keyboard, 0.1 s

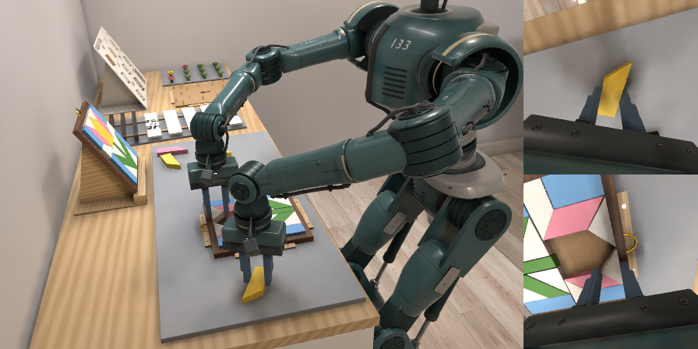R -138 598 964, 0 100 0, -98 0 -22, 30. L -41 609 728, 1 100 0, -97 0 24, 31. Base. Camera 645, -3 47 88, 100 6 0

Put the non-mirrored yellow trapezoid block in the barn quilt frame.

R> a1 f1 w1 x29 L> x31
